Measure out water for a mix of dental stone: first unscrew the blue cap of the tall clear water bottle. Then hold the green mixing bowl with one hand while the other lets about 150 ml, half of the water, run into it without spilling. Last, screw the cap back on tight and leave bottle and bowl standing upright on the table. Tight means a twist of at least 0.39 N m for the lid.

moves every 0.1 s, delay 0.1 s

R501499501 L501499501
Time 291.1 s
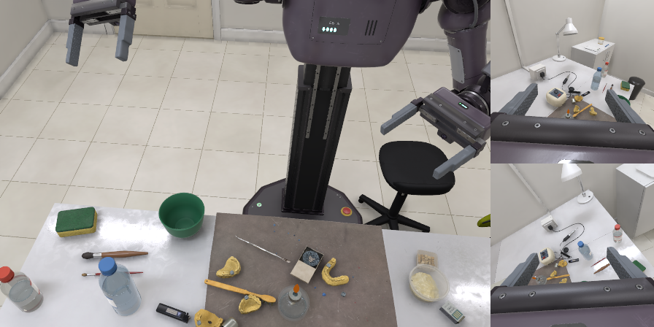C549 R432607402490557418411531533110e446606521 L567628367417525451449501586110e640666445

R501502499501502497500 L500501501
R501506496502506492500 L499503501e505499504
R501512490503512484500 L496506501e510497507
R501519484505518476489 L494509502e512496509
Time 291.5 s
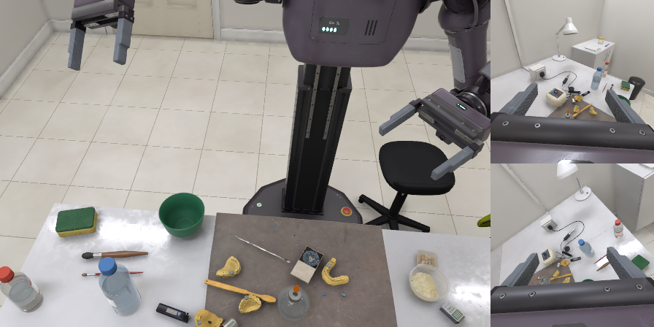C549 R432609400490560420416538539110e445605519 L566629367417525451449501586110e641666446

R500524480506523472500 L491513502e506498510
R500526479507527471492e480482472 L488517501501500499496e497502511
R500526479507529471500e481480470 L486520501e490505511
R500526479507529471490 L485522503500500499493e488506513
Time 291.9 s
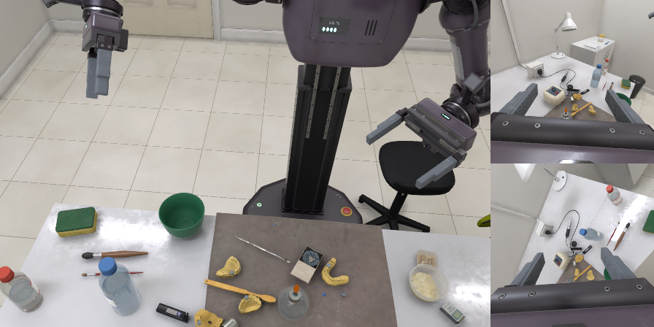C549 R432620391491571430458561567091e437599509 L561635367417527451449501586110e643665450

R500526479507530473500 L485522503500500499500e487506513
R500525479507532474491 L484522502501500499500
R501525479507533475500 L484523502
R501525479508534477491 L485522502501500499496
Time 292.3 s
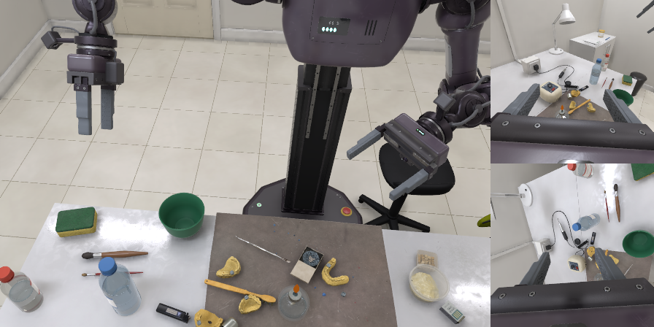C549 R431632381493581442519558579072e429595493 L553646368417529451450501586103e638668456

R501526480508535478500 L485522502
R501526479508536480491 L484522502500500499497
R500525480508536481500 L484523503e485504511
R500524480508537483492 L484522502501500500500e485504510
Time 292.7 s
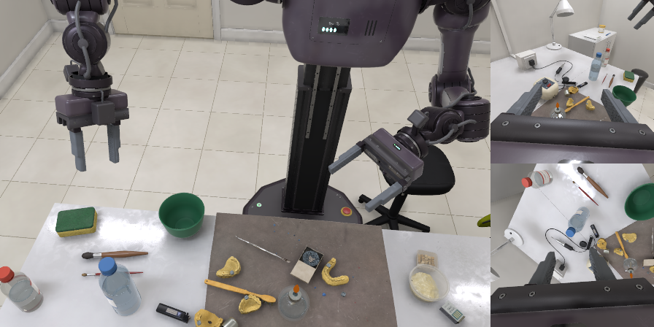C549 R431644371494590457573533559054e425595474 L546656368418530452450501586096e633669461

R501525480509538484500e503501455 L484522502501500499500e487502508
R501525479509538486500e506496456 L484522502e489502506
R500523479508538488500e509494456 L484523502501500499500e489502506
R501524480509539489500e513494455 L485523503e493501503
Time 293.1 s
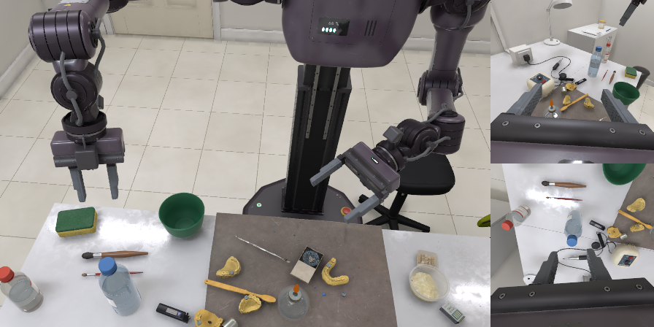C549 R430655361496596473599507511046e426596455 L538666368418532452450501586096e627670465

R501524480509540491500e517495453 L485520503e502500497
R501524479509540492500e521494452 L486519502501500499500e508499492
R501524480509539494500e527492451 L488517501e509499489
R501523481509538496500e533492449 L491514501e510499489
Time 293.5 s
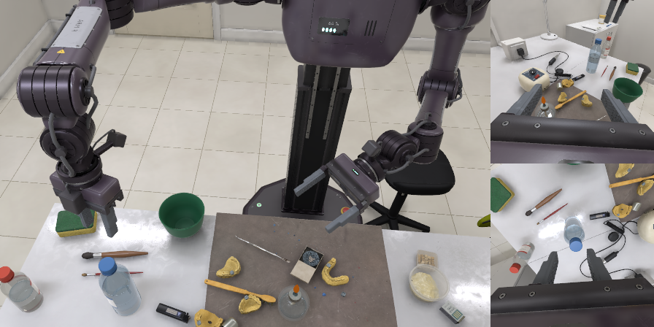C549 R430667352499599489588496452046e433593435 L531675369419534453450500586096e627670465

R500517484507531497500e534495456 L494510502e509499490
R500510490505521499500e528499467 L497506502e507499491
R500504496502512500500e518502480 L498502502e504499493
R501501500
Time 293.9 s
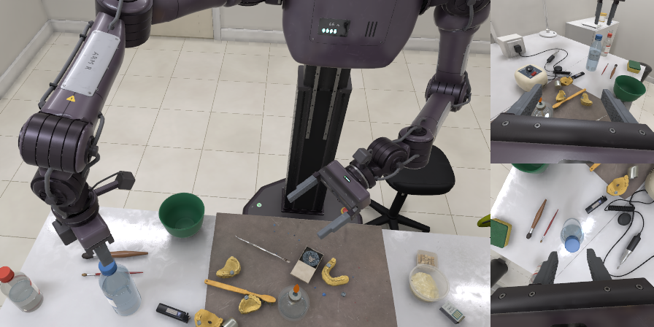C549 R430674345500600500562500421046e446591417 L528680369419534453450500586096e632670462

R501500502500501500500
hold
hold
L502500500
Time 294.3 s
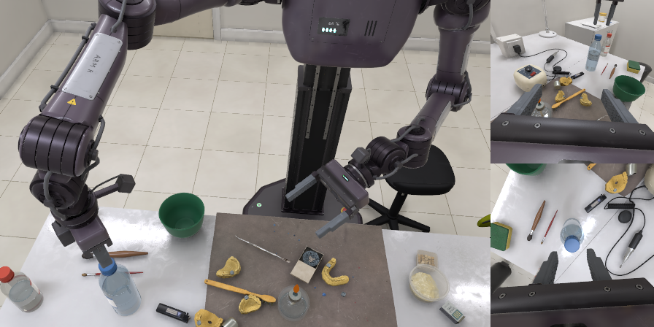C549 R430674345500600500560500420046e448591416 L528680369419534453450500586096e632669461

hold
hold
R501498504 L502499502
R502498504
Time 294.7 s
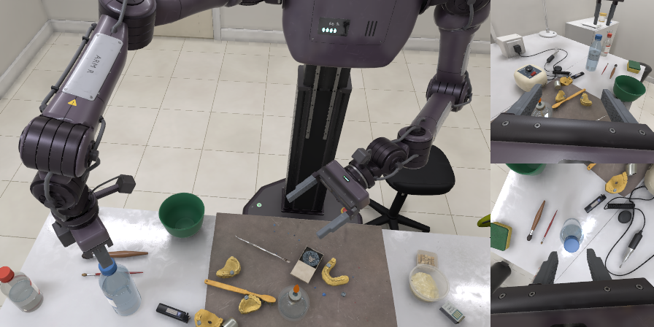C549 R430674345500600500560500420046e448591415 L528680369419534453450500586096e632669461

L502499502
hold
hold
R501504501
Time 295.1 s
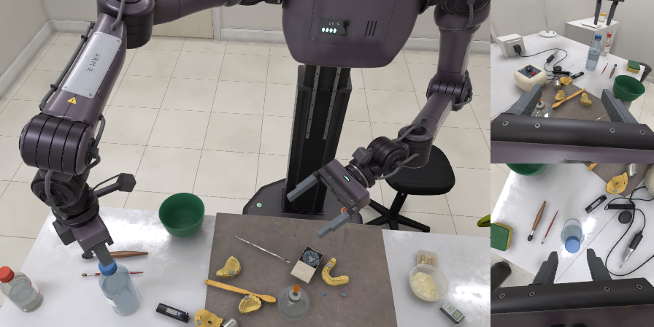C549 R430674345500600500560500420046e447591416 L528680369419534453450500586096e632669461

R500510500
R500518500e506504493
R500523501e506507493
R501521501
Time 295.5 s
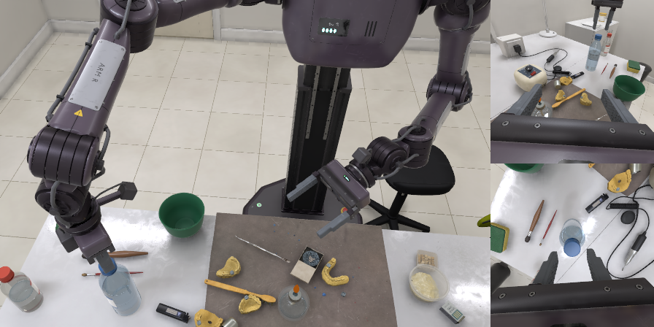C549 R429680345500600500560500420046e448592415 L528680369419534453450500586096e632670461

R502518501
R502511501
R501506502
hold
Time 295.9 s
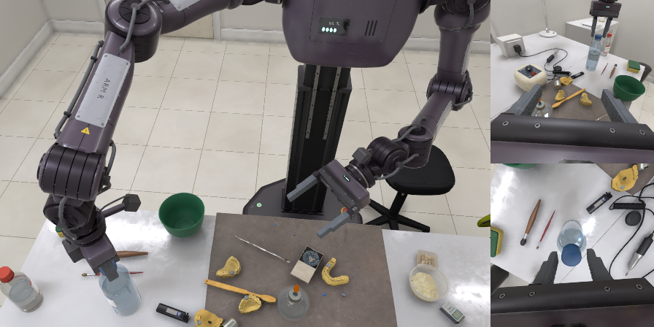C549 R430688345500600500560500420046e449596414 L528680369419534453450500586096e632669461

hold
hold
R501499502500500500493
hold
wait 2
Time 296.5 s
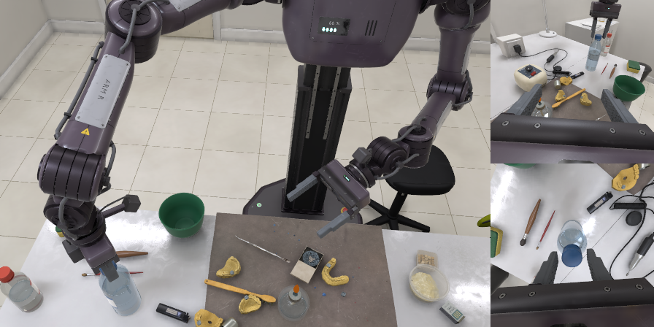C549 R429688345500600500560500420046e449597414 L528680369419534453450500586096e632669461

hold
R502499501500500500493
hold
R502499502500500500493
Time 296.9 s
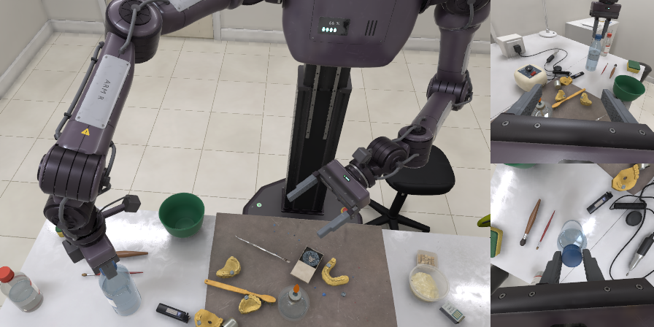C549 R429688345500600500560500420032e450597413 L528680369419534453450500586096e632669461

hold
hold
R501496502
R502492502500500500493
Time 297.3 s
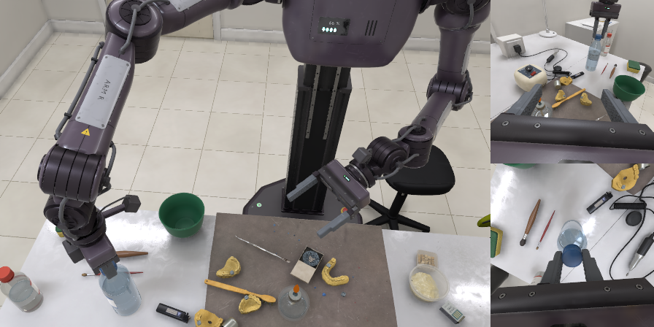C549 R429688345500600500560500420031e450597413 L528680369419534453450500586096e632669461

R502486501
R502480502
R501477502
R501482502
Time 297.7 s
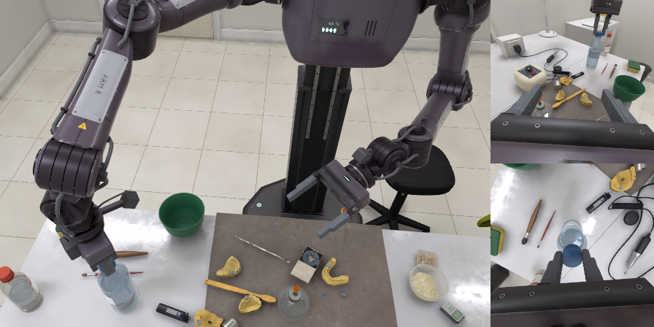C549 R429684345500600500560500420030e449595414 L528680369419534453450500586096e632669461

R502489501
hold
hold
hold
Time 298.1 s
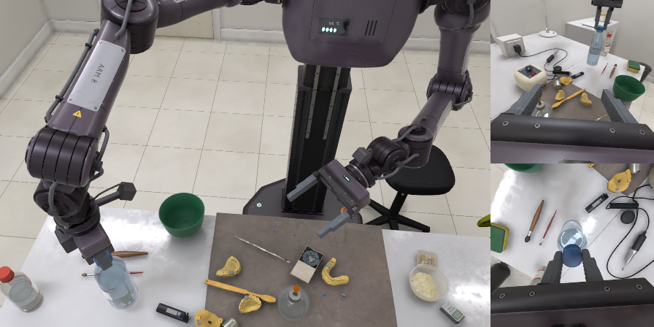C549 R429679345500600500560500420030e449593415 L528680369419534453450500586096e632669461

hold
hold
R502497502
hold
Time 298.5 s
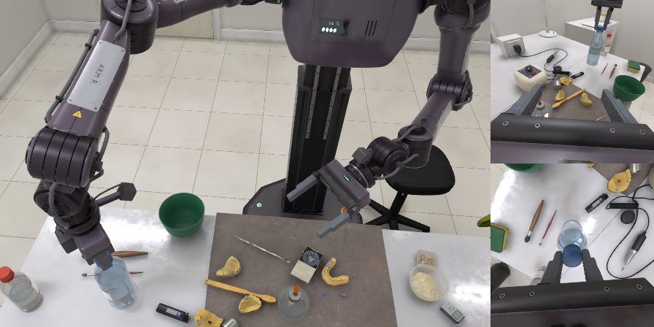C549 R429679345500600500560500420030e449593415 L528680369419534453450500586096e632669461

R502497502
hold
hold
R509496504500498501500
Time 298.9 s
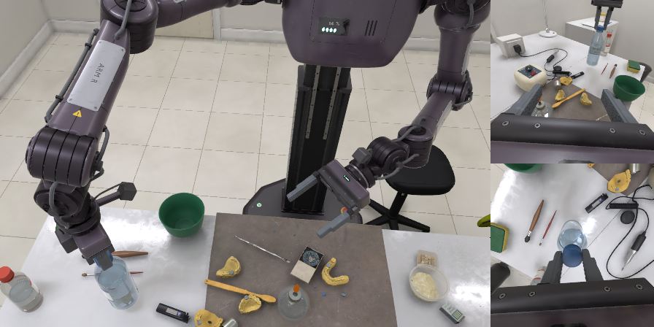C549 R429679345500600500560500420030e448592415 L528680369419534453450500586096e632669461

R518495506500495501500
R530492508500491500500
R540490510500488499500
R546489511500486499500e496490506
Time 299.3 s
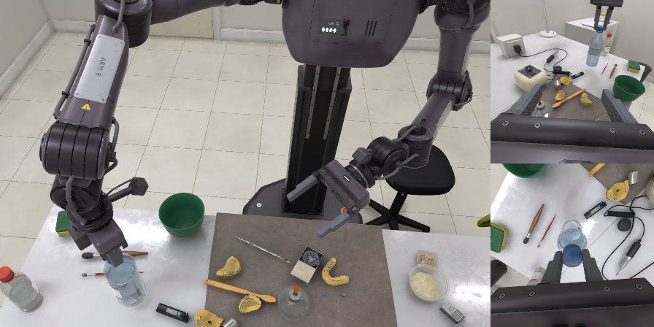C549 R436678346499600500566501425030e445591418 L528680369419534453450500586096e632669461

R548489512500485500500e500484503
R548490512500485500500e502485501
R548490511500486500500
R548490511500486500500
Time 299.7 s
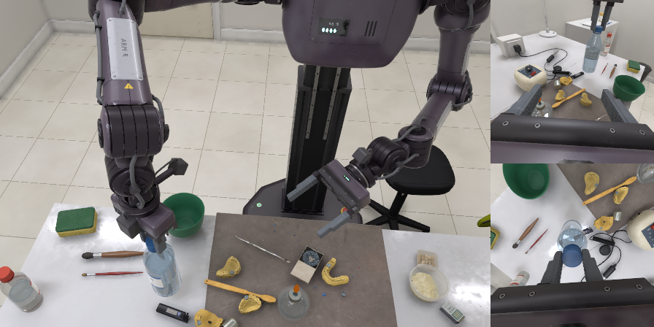C549 R457674351500600500581500441030e444585421 L528680369419534453450500586096e632669461

R548489511500485500500e510489492
R548489511500485499500e513486490
R547489511500486499500e514489489
R548490511500485500500e515492488
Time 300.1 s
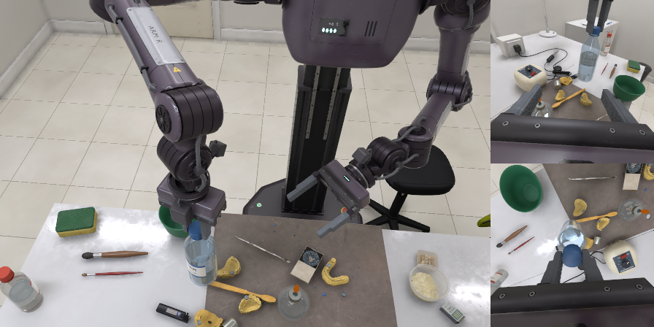C549 R475671354500600500591500458030e447581419 L528680369419534453450500586096e632669461

R548490511500485500500e518491486 L501499501
R548490511500486500500e521484487
R547489511500486500500e524485486
R545490511500486500500e523491486
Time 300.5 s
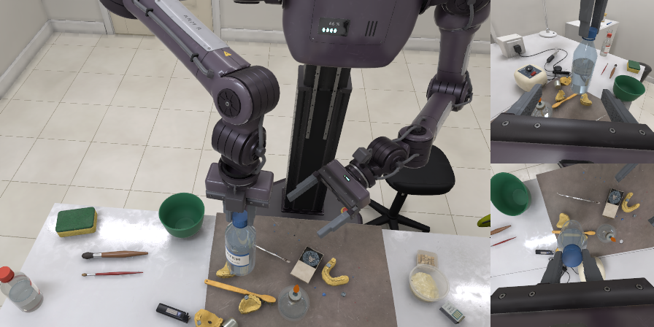C549 R498666359500600500598500482030e454575414 L528680369419534453450500586096e632669461

R543490510500487499500e522494487
R533493508500490499500e518495490
R521495506500493500500
R509496504
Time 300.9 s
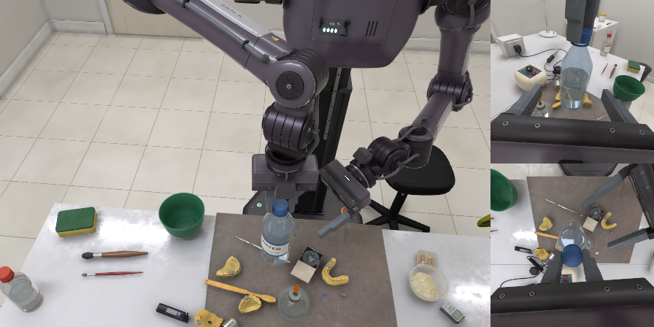C549 R516663363500600500600500501030e462572409 L529680369419534453450500586096e632669461

hold
hold
R500499501
hold
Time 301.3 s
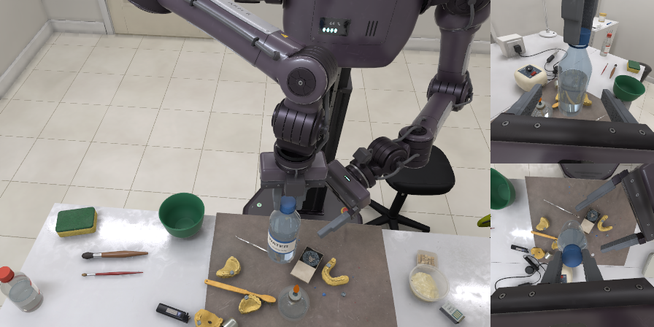C549 R518663364500600500600500503030e464571409 L529680369419534453450500586096e632669461

hold
R500499500
hold
hold
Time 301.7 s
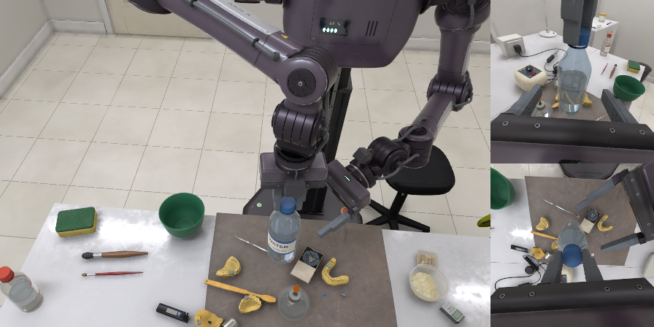C549 R519663364500600500600500503030e464571408 L529680369419534453450500586096e632669461

hold
L497500499
L493502497e499501488
L488504494e500500481
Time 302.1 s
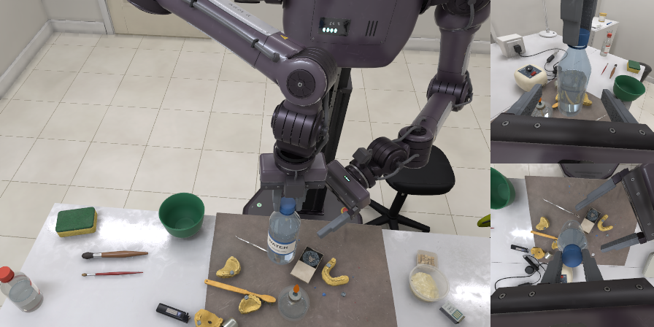C549 R518663363500600500600500503030e464571408 L528680369419534453450500586096e632669461

L484506492e498500476
L481508490e495500474
L479509489e493499473
L480508489e492498473
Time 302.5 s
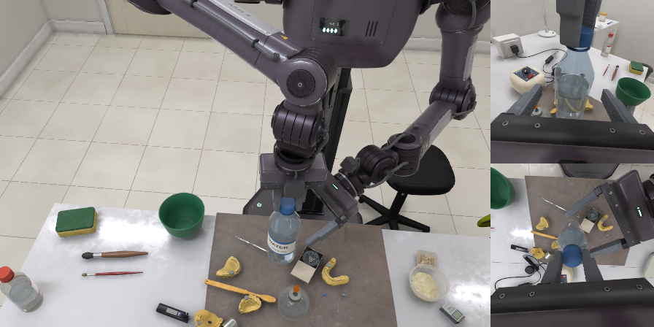C549 R518663363500600500600500503030e464572408 L521683365419534453450500586096e631670452

L482506491e493498475
L487504494e495498480
L492503496e497498486
hold
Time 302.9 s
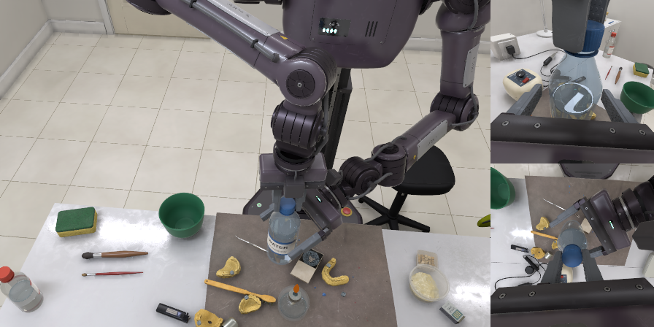C549 R518663363500600500600500503030e464572408 L513686360419534453450500586096e629669442

hold
hold
R500498501 L501499501500500500495
hold
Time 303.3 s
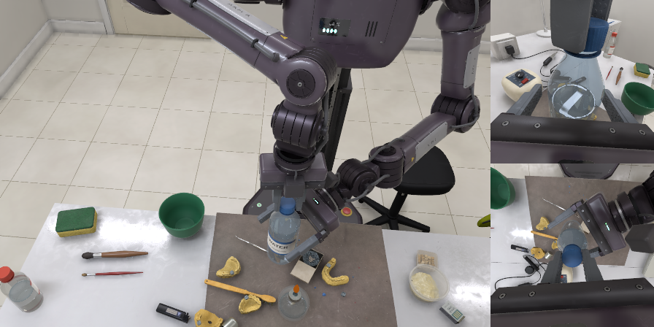C549 R518663363500600500600500503030e464572408 L512686360419534453450500586096e629668441

L500499501
hold
hold
hold
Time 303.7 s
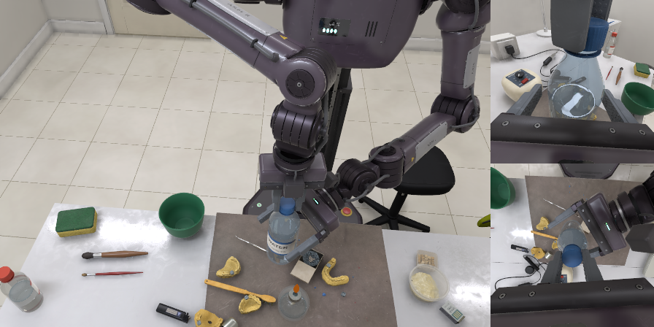C549 R518663363500600500600500503030e464572409 L512686360419534453450500586096e629668441

L501499501500500500495
hold
L501499501500500500495
hold
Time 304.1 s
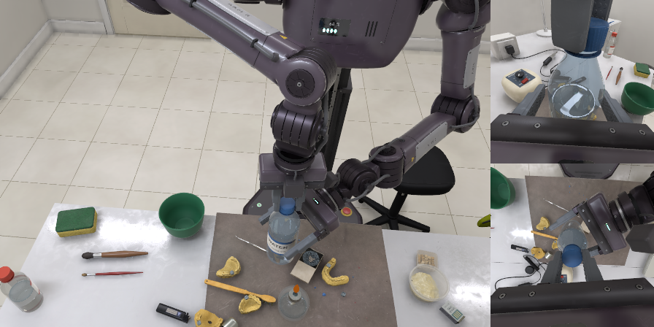C549 R518663363500600500600500503030e464572409 L512686360419534453450500586086e629668441

L500499501500500500495
hold
L500500501500500500495
hold
